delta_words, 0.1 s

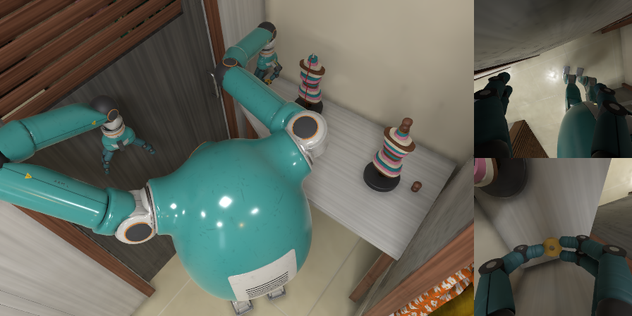R 26 996 1048, 0 100 -4, -84 -2 -55, 20, tips 0 -21 130, 12 16 131, -12 17 131. L -425 836 588, -10 100 2, 90 8 42, 126, tips 0 75 145, 12 -74 147, -12 -74 147. Base. Camera 1113, -9 82 56, 99 10 0

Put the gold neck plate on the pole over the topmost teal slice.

R right 26 up 47 near 2 tipnear 1 cw 7 tipright 1 close 15t500503498i500497499m500497499 L right 0 B500500500
